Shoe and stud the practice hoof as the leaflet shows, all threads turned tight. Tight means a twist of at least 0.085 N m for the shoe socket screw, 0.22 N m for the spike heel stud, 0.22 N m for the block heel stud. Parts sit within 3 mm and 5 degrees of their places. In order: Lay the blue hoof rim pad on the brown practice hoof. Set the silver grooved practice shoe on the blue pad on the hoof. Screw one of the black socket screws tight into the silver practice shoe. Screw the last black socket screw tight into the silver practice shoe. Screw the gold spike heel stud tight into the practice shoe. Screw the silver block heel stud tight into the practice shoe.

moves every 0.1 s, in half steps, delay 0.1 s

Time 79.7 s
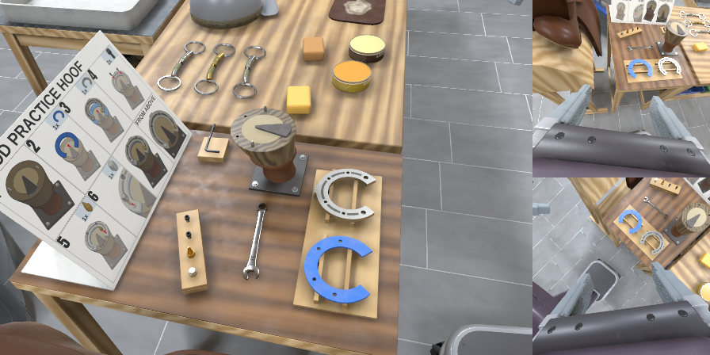C547 R584569377466591476432494573094e661478385 L569601296433566534546500589094e620495281

hold
B500498505
B498491517
L501498502 B497483533
B496476547
B496470558
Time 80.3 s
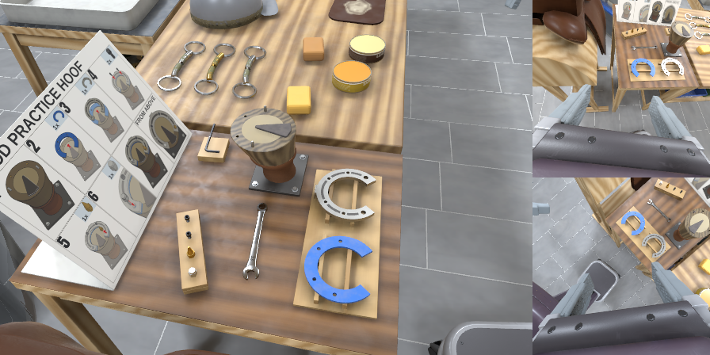C547 R582569375468591474427494568094e659478388 L573601293431566529539500592094e624495282

R502498507 B496466565
B496466566
B496468564
B496471558
B496477546
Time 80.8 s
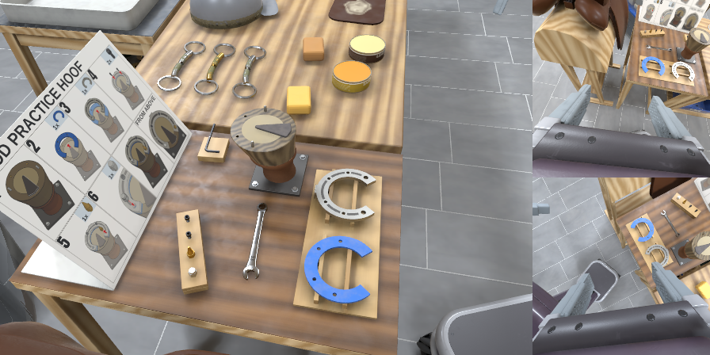C547 R579568373475591466413494548094e650478403 L590601292426566511516501599094e642495291

B497484532
B499492516
hold
hold
hold
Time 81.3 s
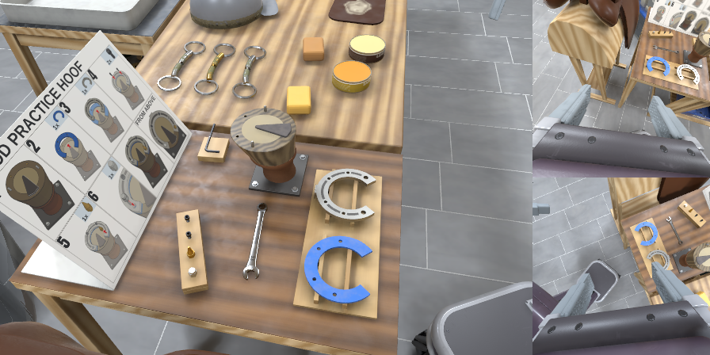C547 R578568371478591464409494541094e645478408 L595601291425566505508501600094e648495296

hold
hold
hold
hold
hold
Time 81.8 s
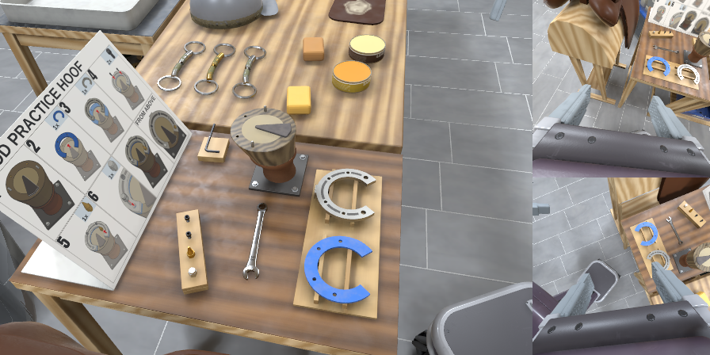C547 R578568371478591465409494541094e645478408 L595601291425566505508500600094e648495296

R495508496506488502460
R487520494515472506460
R478536491522454509460
R469546487530438511474
R461558482538422513500
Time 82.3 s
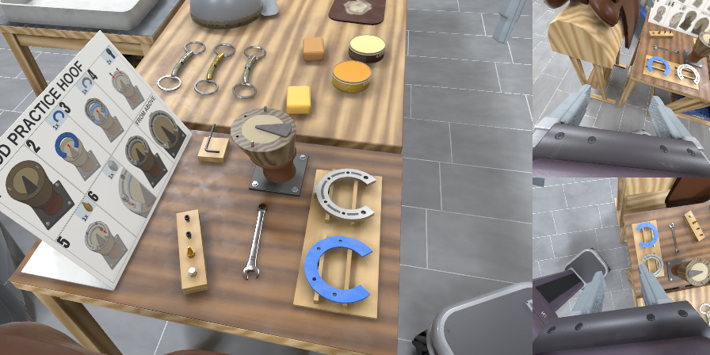C547 R574574369482594472402486514051e637478406 L595601291425566505508500600094e648495296

R456566481542408514500
R454570480542402512500
R455568483543400511500
R455566483543398509500
R455566483544398507500
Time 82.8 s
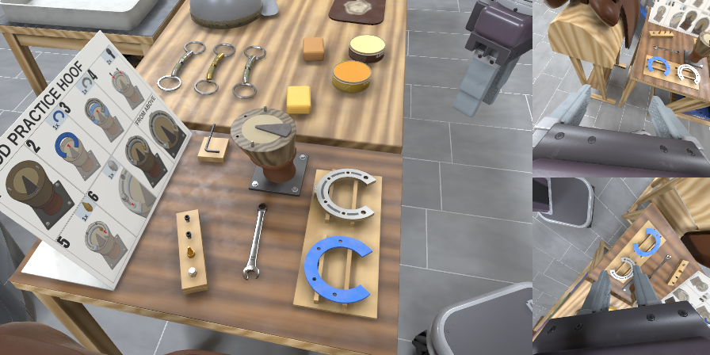C547 R561593364485599498432489427037e613485391 L595601291425566505508500600094e648495296

R455564483544400505500
R455562485545400503500
R456562485546400501500
R457560483547400497500
R457558483549400496500
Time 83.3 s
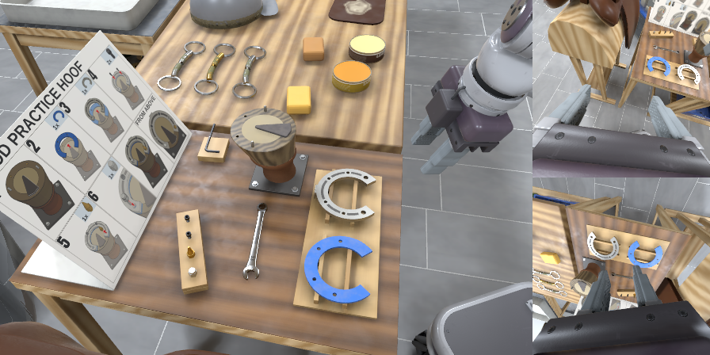C547 R549611359474594523520528406037e598501373 L595601291425566505508500600094e648495296

R455558483549402496500
R457556483551404496500
R457556483556404496500
R459554482557404496500
R459554482557406496500
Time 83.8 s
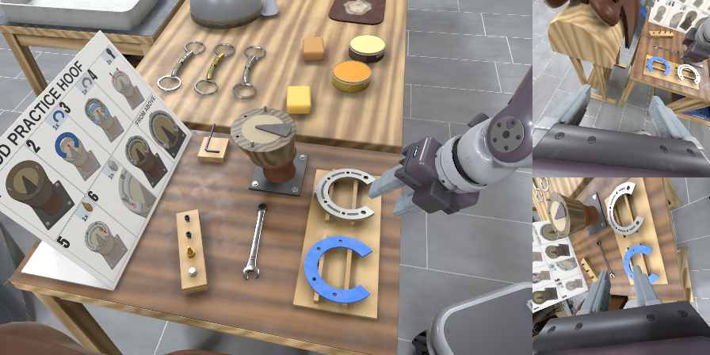C547 R536628353452581534581556481037e590520359 L595601291425566505508500600094e648495296

R460554480560408495500
R462552480561410497500
R462550480563410500500
R464550479564414502500
R472544481558424502500
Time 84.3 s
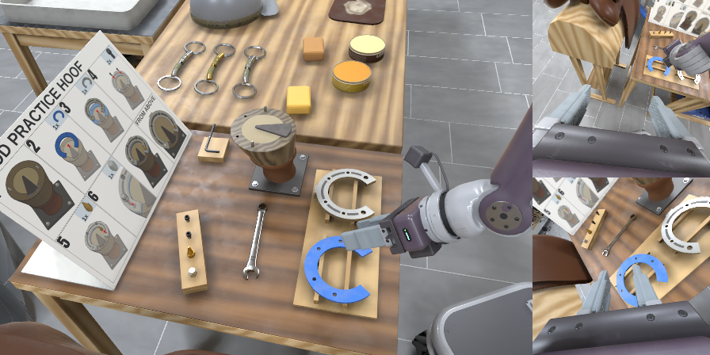C547 R525643347428564526557533576037e587541353 L595601291425566506508500600094e648495296

R477536485549438504500
R482524491536454504500
R489516495524468503500
R496508499512484503500
hold
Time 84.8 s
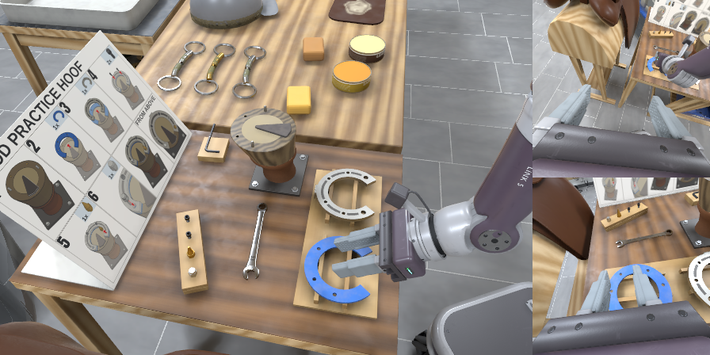C547 R520651344418555513515500599037e585554353 L595601291425566506508500600094e648495296

hold
R499496502500500500500
hold
hold
hold
hold
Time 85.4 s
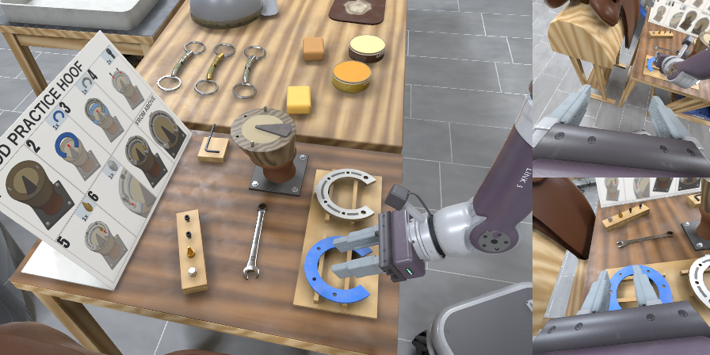C547 R520651344417555513515500599037e585555353 L595601291425566506508500600094e648495296

R503496503
hold
hold
hold
R501516488
R500532473
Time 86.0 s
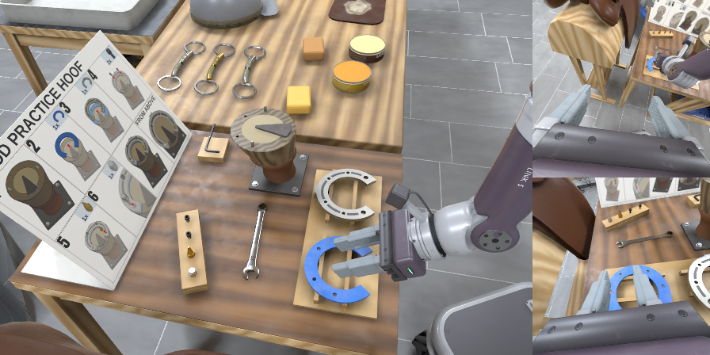C547 R520651344417555513515500599037e585555353 L595601291425566506508500600094e648495296

R499542466500498500500
R499546466
R500542479
R500534494
R499520502
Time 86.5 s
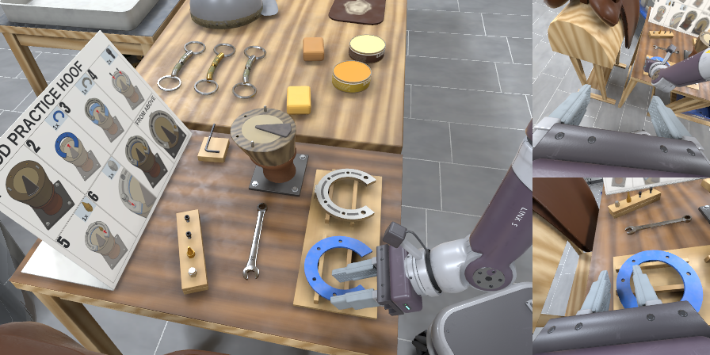C547 R519663336417555512514499599037e587568350 L595601290425566506508500600094e648495296

hold
hold
hold
R502498501498500499462
hold
R501498502
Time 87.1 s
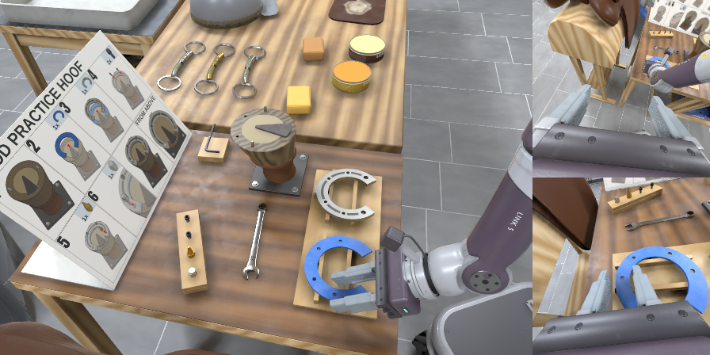C547 R519665336417555512514500599028e587571350 L595601291425566506508500600094e648495296

hold
hold
hold
R501474504
R497450510
R487436530
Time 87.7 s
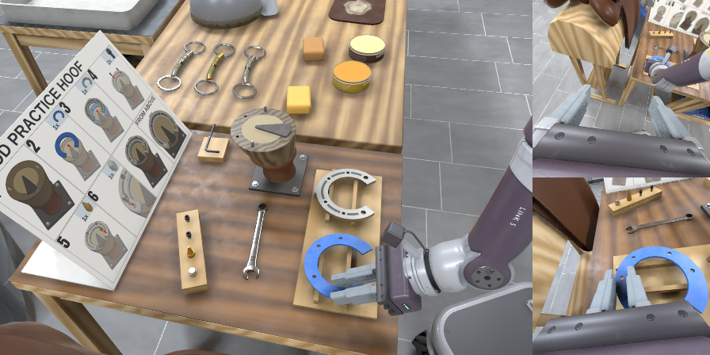C547 R519661336417555511514501599021e587568350 L595601291425566506508500600094e648495296

R475430551
R469430564e465426534 Le502500501
R465434569
R465436571502502501500
R465436569
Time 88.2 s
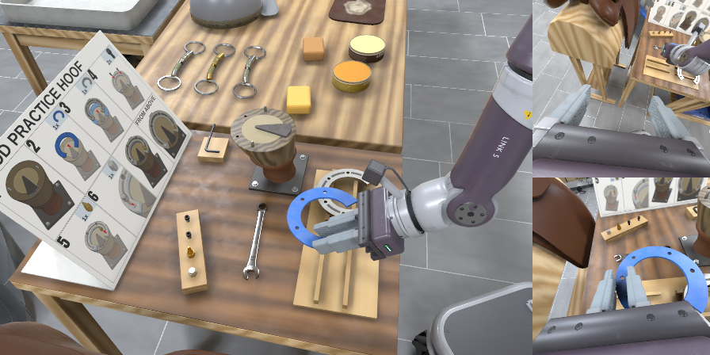C547 R511643351417555511514500599021e580549358 L595601291425566506508500600094e648495296

R465438571
R463446575500502500500
R460458580
R459470584501502498500
R456484587
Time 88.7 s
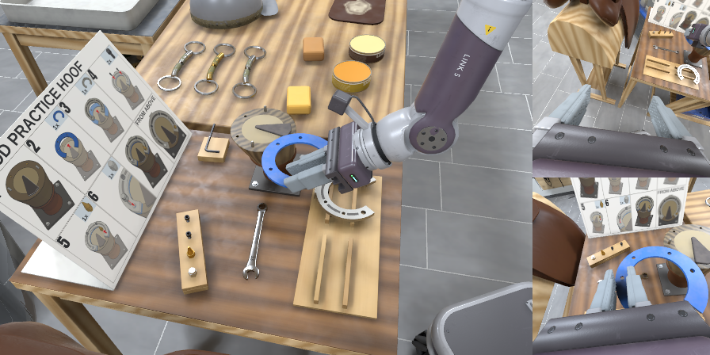C547 R500629372418555512515500599021e573535374 L595601291425566506508500600094e648495297

R456494587
R458500588
R459500584500502500500
R468498568
R478498548
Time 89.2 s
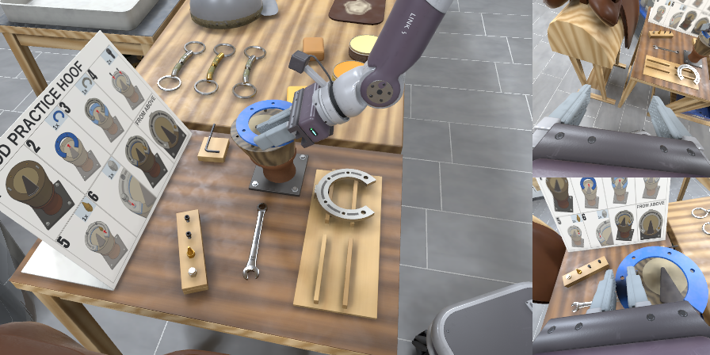C547 R488628395418556514516499599021e567535392 L595601291425566506508500600094e648495297

R491498524
R498498508
hold
hold
hold
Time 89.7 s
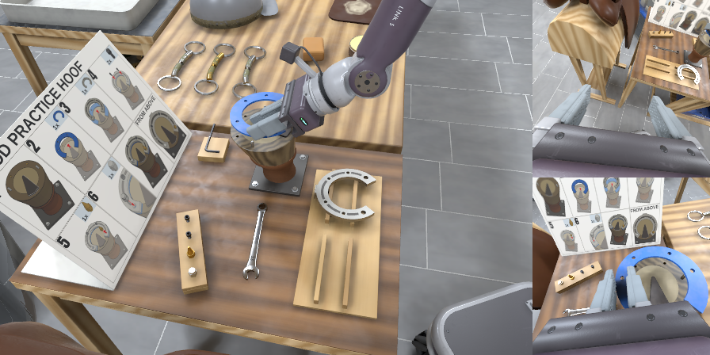C547 R486629400418556514516499599021e566536397 L595601291425566506508500600094e648495297

hold
hold
R502498499
hold
R502498499
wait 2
R502500501
R501504502
R501506504
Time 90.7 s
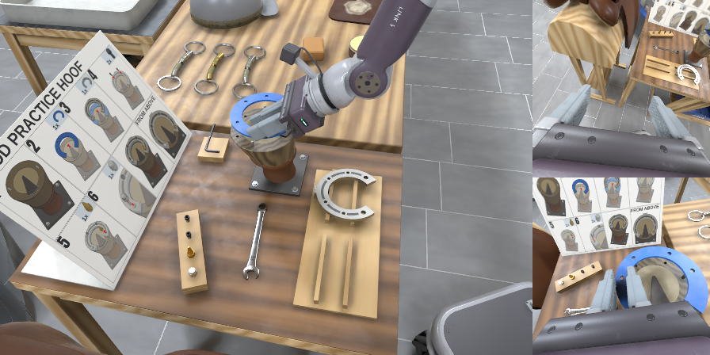C547 R486629400418556514516499599021e566536396 L595601291425566505508500600094e648495297

R499508504
R499510504
R499508504
R499508502
R501508502
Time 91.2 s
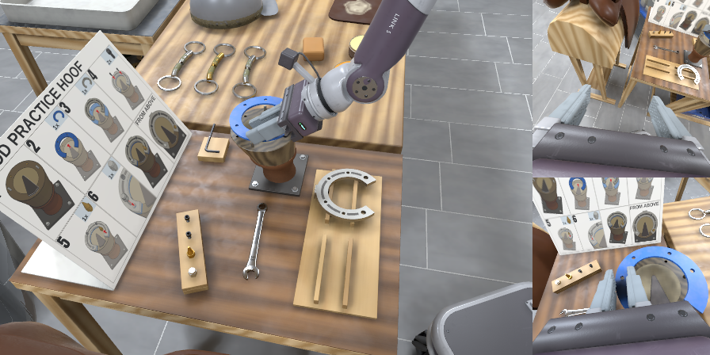C547 R485632400418556514516499599021e565539397 L595601291425566505508500600094e648495297

R501508502
R501508502
R499508502
R499510502
R501510502
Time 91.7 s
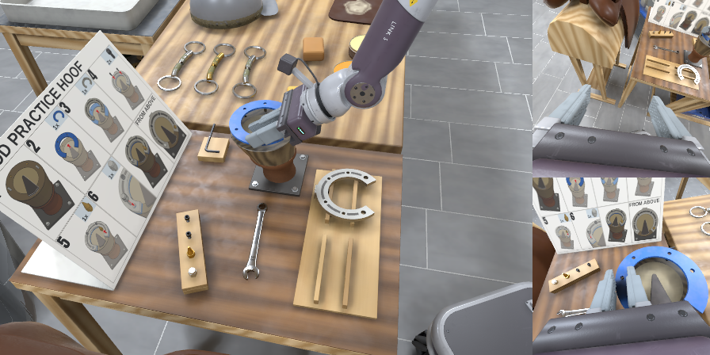C547 R484634401418556514516499599021e565542397 L595601291425566505508500600094e648495297

R504508501
R502508501
R502510501
R502508501
hold
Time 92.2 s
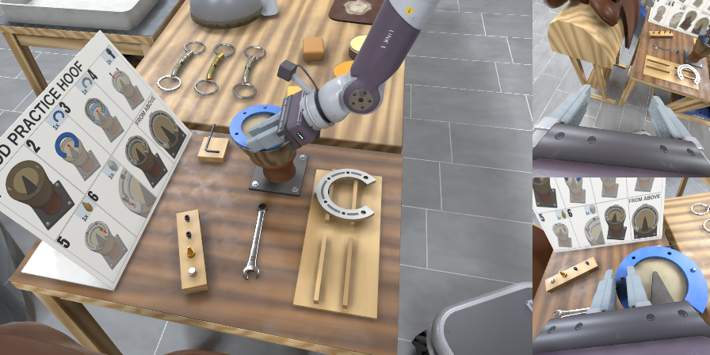C547 R484638401418556514516499599021e564545397 L595601291425566505508500600094e648495297

R502500501
hold
R502500501500502500500
hold
R502500499500500500500
R502498501
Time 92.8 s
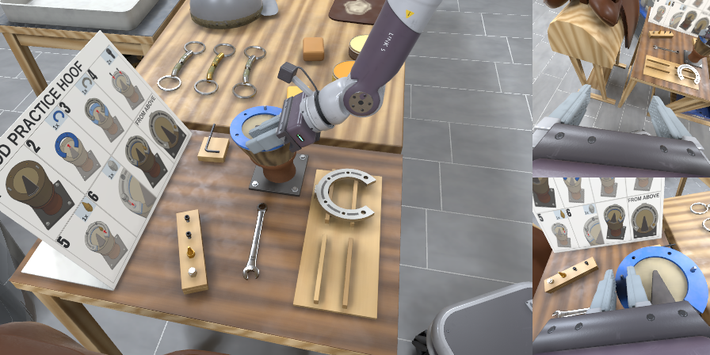C547 R484638401418556514517499599021e564545397 L595601291425566506508500600094e648495297

hold
hold
hold
R502498501500500500517
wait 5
R502478501
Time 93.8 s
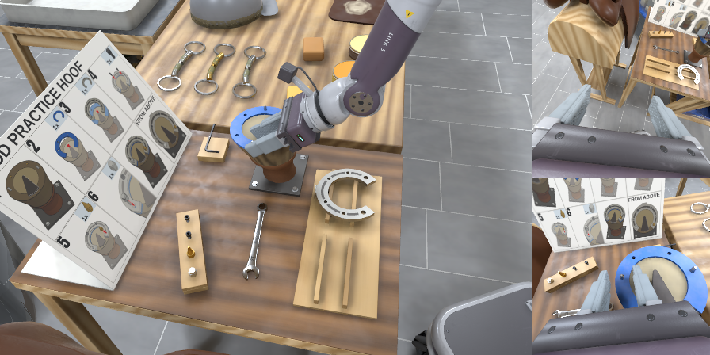C547 R484638401418556514517499599038e564545397 L595601291425566505508500600094e648495297

R507460496
R532460484500506500500
R558468471500512500500
R574486461500514500500
R579506457500516500500
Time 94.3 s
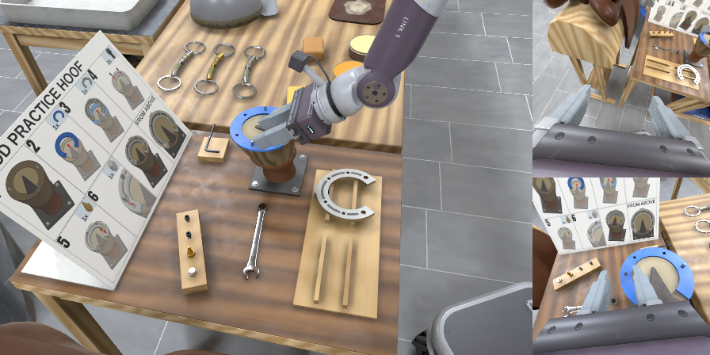C547 R491631398419556517521500598038e567536393 L595601291425566505508500600094e649495297

R579526459501516498500
R576538462500516500500
R571550465500516500500
R568556466500514500500
R564556467500512500500
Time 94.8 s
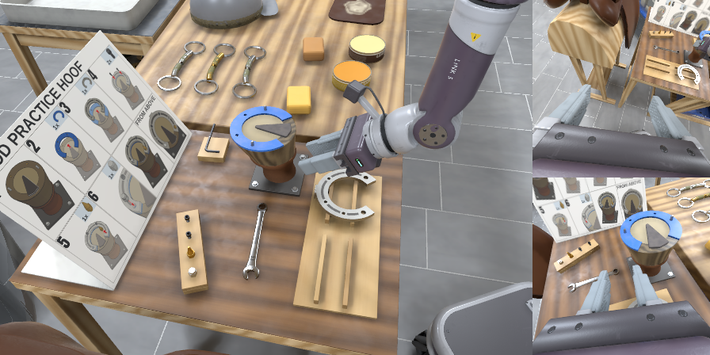C547 R511639386422556529535500594038e572540376 L595601291425566505508500600094e648495297

R561554470500512500500
R549544477500510500500
R534530485
R517516492499502498500
R506504500
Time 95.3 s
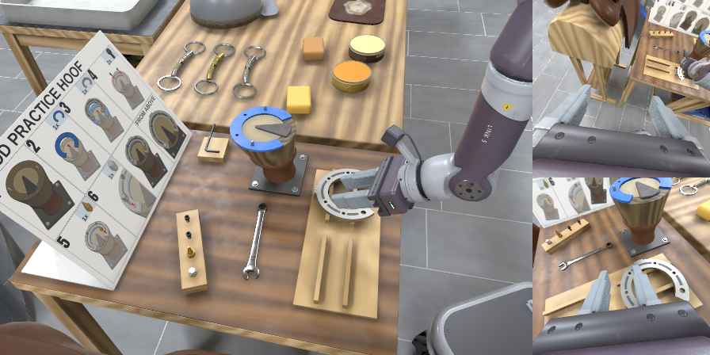C547 R525652378425556536543500590038e578552364 L595601291425566506508500600094e648495297

hold
hold
hold
hold
R497516503
R492532506499502502500
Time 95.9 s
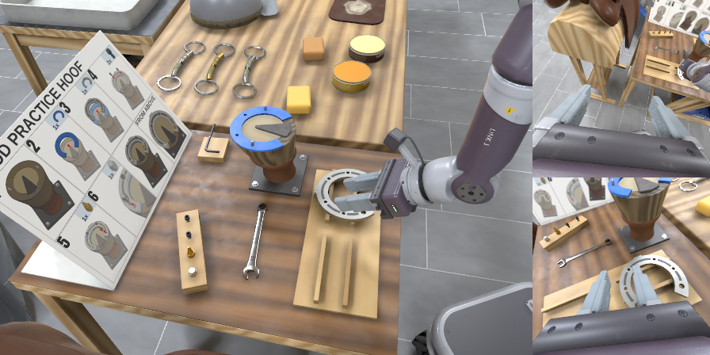C547 R526653378426557536544500590038e578552363 L595601291425566506508500600094e648495297

R490542507
R490542505
R494536505
R499526504
R501512502
